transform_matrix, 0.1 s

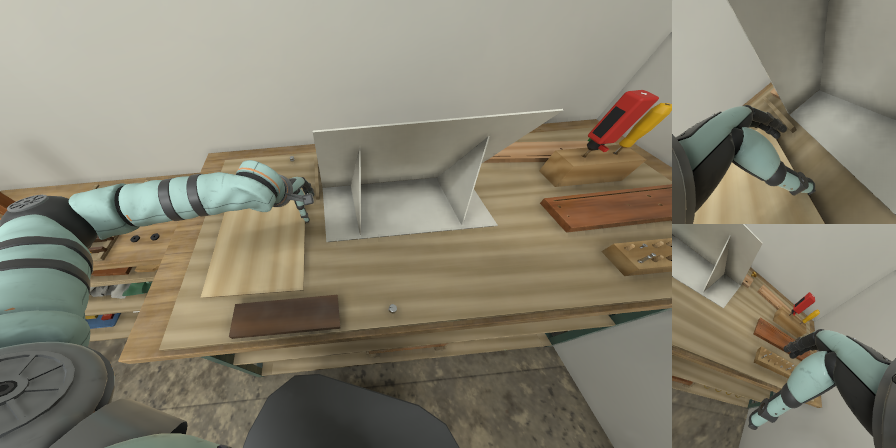R 350 -458 286, -1 0 -100, 100 0 -1, 81, tips 13 -10 103, 18 89 104, 3 90 105. L 528 211 51, 11 -22 -97, -97 -21 -7, 69, tips 13 2 105, 18 -80 105, 3 -80 105. Base. Head 15 42. Camera 161 21 480, 59 19 -78, 26 -97 -5
right matrix: 0.001 1.000 -0.005 0.350 1.000 -0.001 0.001 -0.458 0.001 -0.005 -1.000 0.286; gripper: 0.081; thumb: 0.013 -0.010 0.103; index: 0.018 0.089 0.104; middle: 0.003 0.090 0.105
left matrix: 0.191 -0.975 0.114 0.528 -0.952 -0.212 -0.222 0.211 0.241 -0.066 -0.968 0.051; gripper: 0.069; thumb: 0.013 0.002 0.105; index: 0.018 -0.080 0.105; middle: 0.003 -0.080 0.105
base: 0.000 0.000 0.000
head: 0.262 0.732

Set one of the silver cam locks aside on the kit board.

right matrix: 0.001 1.000 -0.006 0.351 1.000 -0.001 0.001 -0.458 0.001 -0.006 -1.000 0.285
left matrix: 0.191 -0.975 0.114 0.528 -0.952 -0.212 -0.222 0.211 0.241 -0.066 -0.968 0.047; gripper: 0.070; middle: 0.004 -0.081 0.105
